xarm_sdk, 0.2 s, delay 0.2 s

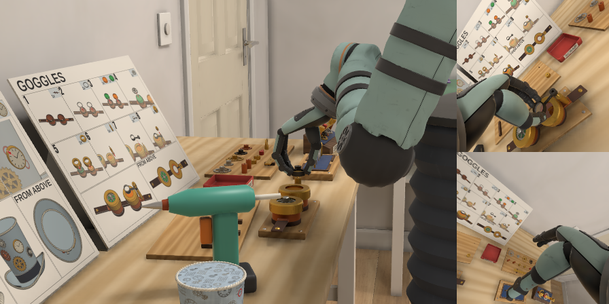R 405 1 406, 0 0 -100, 100 0 0, 81, tips 13 -10 103, 18 89 104, 3 90 105. L 355 97 85, 0 0 -100, -92 -40 0, 17, tips 13 -24 104, 20 -53 105, 5 -53 105. Camera -214 1082 374, 57 -79 -22, -81 -58 -3
right.set_servo_cartesian([404.9, 0.8, 406.4, 179.9, -0.1, 90.0])
right.set_gripper_position(850)
right.move_thumb(12.6, -10.3, 103.3)
right.move_index(17.8, 89.0, 104.3)
right.move_middle(3.4, 89.6, 105.3)
left.set_servo_cartesian([355.4, 97.0, 85.1, -179.9, -0.1, -66.4])
left.set_gripper_position(175)
left.move_thumb(12.7, -23.9, 104.1)
left.move_index(20.4, -52.8, 105.0)
left.move_middle(4.9, -53.3, 105.0)

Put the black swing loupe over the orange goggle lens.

right.set_servo_cartesian([404.8, 0.7, 406.4, 179.9, 0.0, 90.0])
left.set_servo_cartesian([354.8, 97.5, 81.6, -179.9, -0.1, -66.4])
left.set_gripper_position(17)
left.move_thumb(14.8, -37.0, 100.1)
left.move_index(18.4, -43.8, 103.0)
left.move_middle(4.9, -48.3, 104.0)
